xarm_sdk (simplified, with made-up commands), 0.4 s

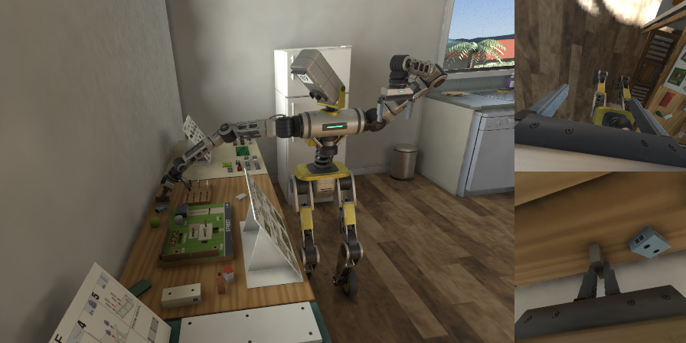R -31 -865 815, -3 -58 -82, 100 -4 0, 13. L 289 181 1223, 0 0 -100, 0 -100 0, 110. Base. Camera 1462 -491 1540, -92 8 -39, 11 99 -5
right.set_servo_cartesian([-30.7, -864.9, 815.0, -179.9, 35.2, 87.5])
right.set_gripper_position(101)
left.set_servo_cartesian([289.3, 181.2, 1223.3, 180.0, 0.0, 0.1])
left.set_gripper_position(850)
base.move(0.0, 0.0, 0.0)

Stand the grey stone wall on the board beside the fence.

right.set_servo_cartesian([-30.6, -859.9, 856.4, -179.9, 35.1, 75.1])
right.set_gripper_position(0)
left.set_servo_cartesian([289.5, 181.4, 1223.2, 180.0, 0.0, 0.1])
